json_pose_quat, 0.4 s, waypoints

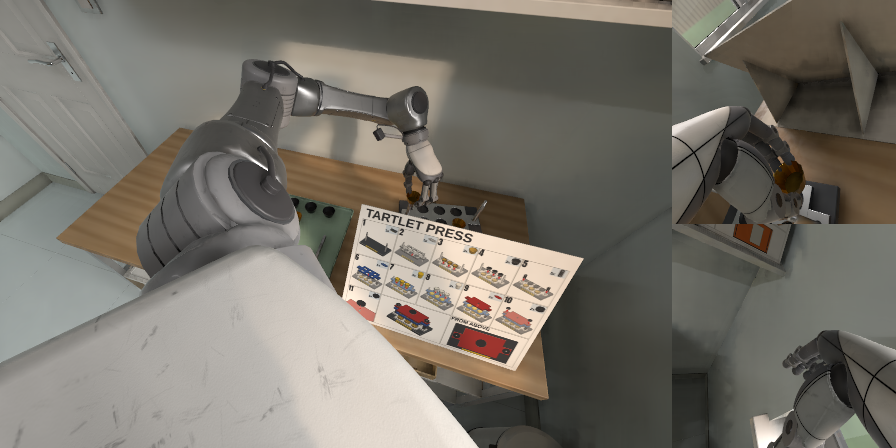R 611 -283 604, 0 0 -100, 100 0 0, 104, tips 9 -10 133, 25 112 135, 7 113 135, -11 113 131. L 557 390 146, 0 -1 -100, 2 100 -1, 31, tips 15 -27 134, 26 -74 135, 7 -73 135, -11 -46 61. Base. Head 58 53. Camera 96 64 709, 32 51 -80, 84 -54 0
{"right": {"position": [0.611, -0.283, 0.604], "rotation": [0.000, -0.707, -0.707, 0.001], "gripper": 0.104, "thumb": [0.009, -0.010, 0.133], "index": [0.025, 0.112, 0.135], "middle": [0.007, 0.113, 0.135], "ring": [-0.011, 0.113, 0.131]}, "left": {"position": [0.557, 0.390, 0.146], "rotation": [0.000, -0.008, -1.000, 0.003], "gripper": 0.031, "thumb": [0.015, -0.027, 0.134], "index": [0.026, -0.074, 0.135], "middle": [0.007, -0.073, 0.135], "ring": [-0.011, -0.046, 0.061]}, "base": [0.000, 0.000, 0.000], "head": [1.006, 0.921]}

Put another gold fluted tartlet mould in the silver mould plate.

{"right": {"position": [0.611, -0.284, 0.604], "rotation": [0.001, -0.707, -0.707, 0.000]}, "left": {"position": [0.632, 0.338, 0.129], "rotation": [-0.003, -0.012, -1.000, 0.001], "gripper": 0.016, "thumb": [0.015, -0.037, 0.131], "index": [0.025, -0.068, 0.134], "middle": [0.007, -0.070, 0.134], "ring": [-0.011, -0.046, 0.060]}}
